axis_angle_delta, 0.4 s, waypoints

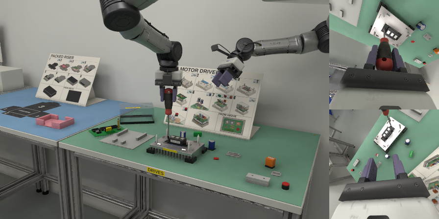R 428 -25 1107, -6 72 -69, 96 -14 -23, 42. L 457 193 1060, -1 1 -100, -63 -78 0, 33. Base. Camera -542 782 1349, 83 -48 -28, -49 -87 1

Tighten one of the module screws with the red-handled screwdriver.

right position: 0.0 0.0 0.0
left position: 0.0 0.0 0.6; rotation: 0.00 -0.03 1.00 21.7; gripper: 2.0
base: 0.0 0.0 0.0
